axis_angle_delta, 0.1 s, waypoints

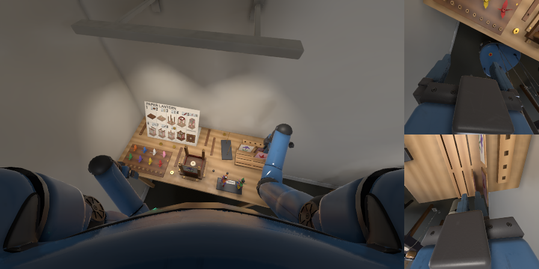R 487 -417 166, 0 1 -100, 98 -22 -1, 18. L 293 396 254, 9 8 -99, 0 -100 -8, 94. Base. Camera 100 0 965, 54 0 -84, 0 -100 0

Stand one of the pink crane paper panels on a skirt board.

right position: 0.4 -2.0 -2.0; rotation: -0.50 -0.37 -0.78 0.6
left position: 0.0 0.0 0.0; rotation: -0.73 -0.68 0.06 0.7
base: 0.0 0.0 0.0
